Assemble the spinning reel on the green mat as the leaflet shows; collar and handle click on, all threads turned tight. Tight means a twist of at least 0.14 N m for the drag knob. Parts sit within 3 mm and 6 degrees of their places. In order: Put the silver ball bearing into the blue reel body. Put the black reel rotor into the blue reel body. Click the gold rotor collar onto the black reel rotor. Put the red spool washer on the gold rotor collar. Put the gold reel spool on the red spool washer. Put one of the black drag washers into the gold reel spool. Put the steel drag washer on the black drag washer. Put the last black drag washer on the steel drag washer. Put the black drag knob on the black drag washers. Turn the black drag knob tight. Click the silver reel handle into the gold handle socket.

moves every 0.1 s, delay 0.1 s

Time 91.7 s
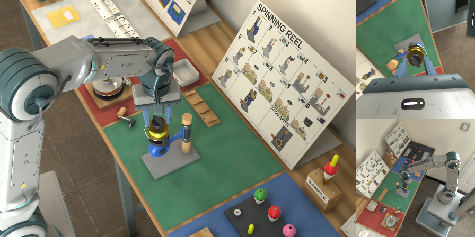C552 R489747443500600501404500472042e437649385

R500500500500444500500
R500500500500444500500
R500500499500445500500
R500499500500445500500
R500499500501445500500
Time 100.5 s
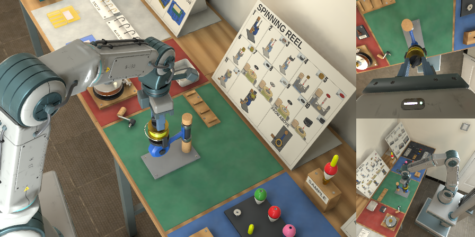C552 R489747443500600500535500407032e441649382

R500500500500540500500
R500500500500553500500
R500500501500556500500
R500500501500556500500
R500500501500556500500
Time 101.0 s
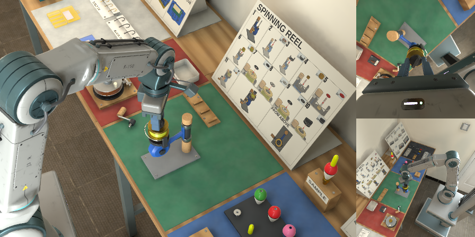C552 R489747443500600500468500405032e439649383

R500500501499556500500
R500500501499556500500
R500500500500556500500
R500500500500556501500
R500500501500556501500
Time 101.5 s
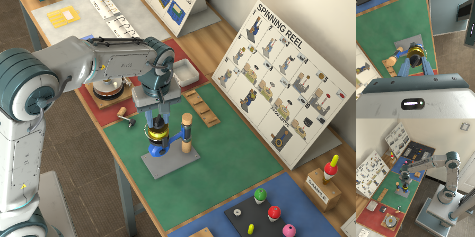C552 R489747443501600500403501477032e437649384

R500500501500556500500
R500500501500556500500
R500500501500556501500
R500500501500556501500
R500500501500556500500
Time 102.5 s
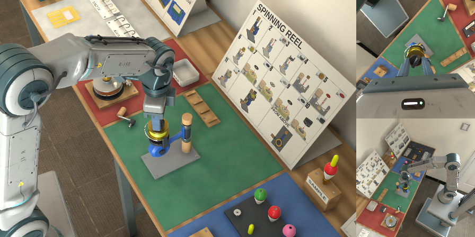C552 R489748443500600500523500597032e435649387

R500500501500556500500
R500500501500556500500
R500500501500556500500
R500500501500556500500
R500499501500556501500
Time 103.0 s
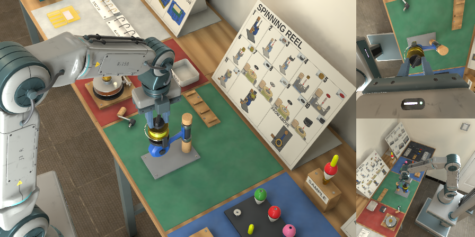C552 R489748443500600500595499532032e433649388

R500499501500556501500
R500499501500555500500
R500499501500538500500
R500499501500516500500
hold
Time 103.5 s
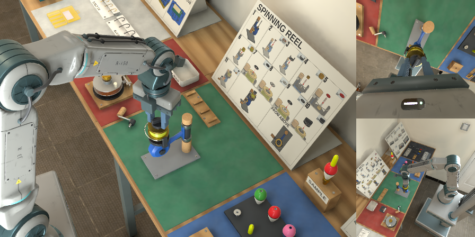C552 R489748443500600500583500444032e432649390

hold
R500499501500500500511
hold
hold
hold
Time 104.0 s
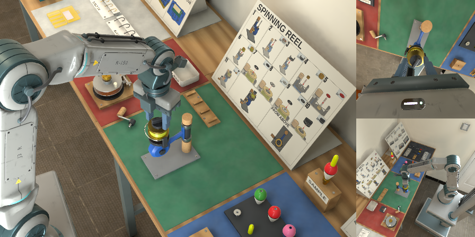C552 R489747444500600500581500441043e432649390

R500500499500498500500
R500500499500481500500
R500500499500460500500
R500500500500448500500
R500500500500445500500
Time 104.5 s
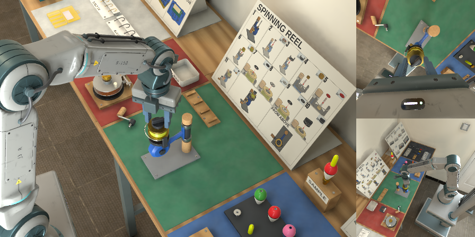C552 R489747443500600500597500475043e432649389

R500500500500444500500
R500500500500444500500
R500500500500444501500
R500500500500444501500
R500500500501444500500
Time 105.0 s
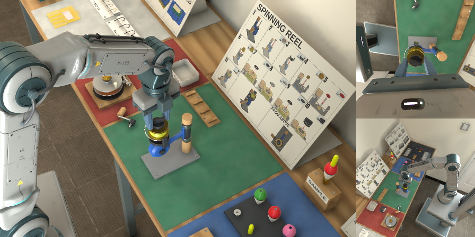C552 R489747443500600500573500569043e434649388

R500500500501444500500
R500500500500444500500
R500500500500444500500
R500500500500444500500
R500500499500444500500
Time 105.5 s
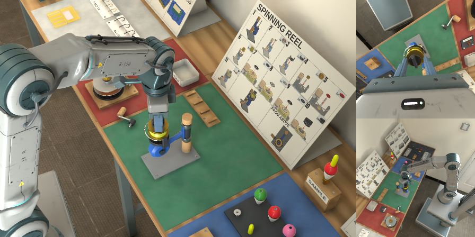C552 R489747443500600500470500595043e435649387

R500500500500444500500
R500500500501444500500
R500500500501444500500
R500500499500444500500
R500500500500444500500
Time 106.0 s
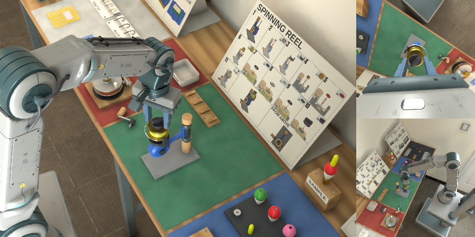C552 R489747443500600501406500534043e436649385

R500500500500444500500
R500500500500444500500
R500500500501444500500
R500500500501444500500
R500500499500444499500
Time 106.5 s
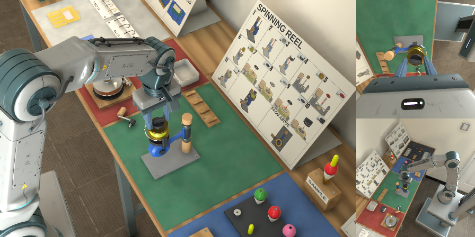C552 R489748443500600501422500438043e438649384

R500499500500444499500
R500499500501445500500
R500500500501445500500
R500500500500445500500
R500500500500462500500
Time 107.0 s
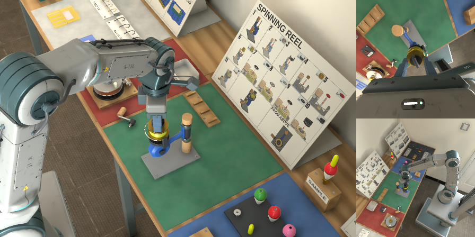C552 R489748443500600501511501401043e440649382

R500500500500484500500
R500500499
R500500500500500500460
R500500500500501500460
R500500501500500500490
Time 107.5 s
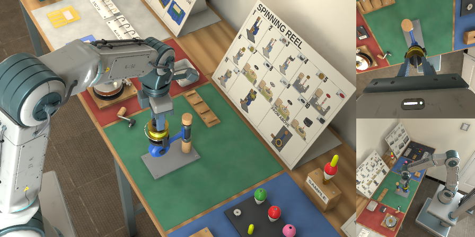C552 R489747443500600500535500406032e441649382

R500500500500500500490
R500500500501502500490
R500500500500519500500
R500500500500540500500
R500500501500552500500
R500500501500555500500
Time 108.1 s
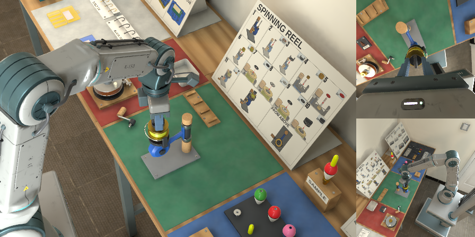C552 R489747443500600500508500400032e440649382

R500500501500556500500
R500500500500556500500
R500500500500556500500
R500500500500556501500
R500500501500556501500
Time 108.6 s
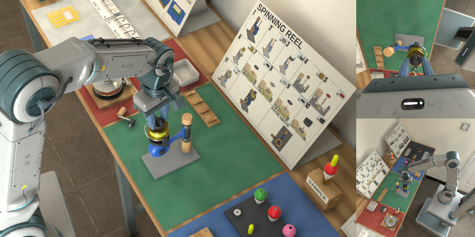C552 R489747443501600501420501441032e438649384

R500500501499556501500
R500500501499556501500
R500500501500556501500
R500500501500556500500
R500500501500556500500
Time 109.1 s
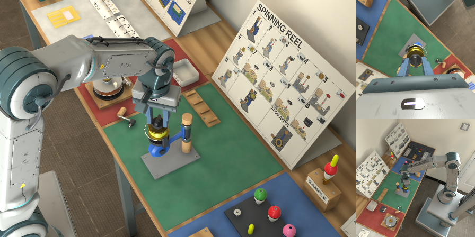C552 R489748443500600500411500546031e436649386

R500500500500556501500
R500500500500556500500
R500500500500556500500
R500500501500557500500
R500500501500556500500
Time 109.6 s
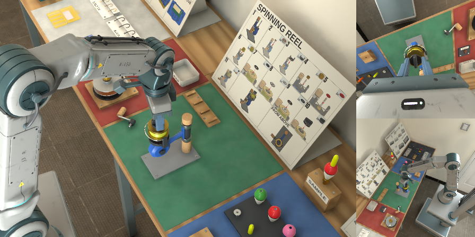C552 R489748443500600500483500598031e435649387

R500500501500556500500
R500499501500556500500
R500499501500556500500
R500499501500556500500
R500499501500556500500
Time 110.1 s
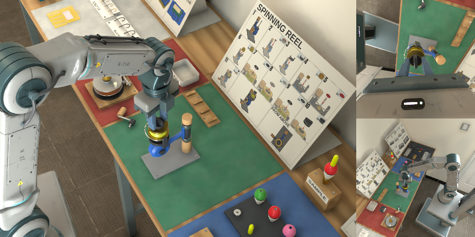C552 R489748443500600500575500566031e434649388

R500499501500556500500
R500499501500556500500
R500499501500556500500
R500499501500555501500
R500499501500538501500
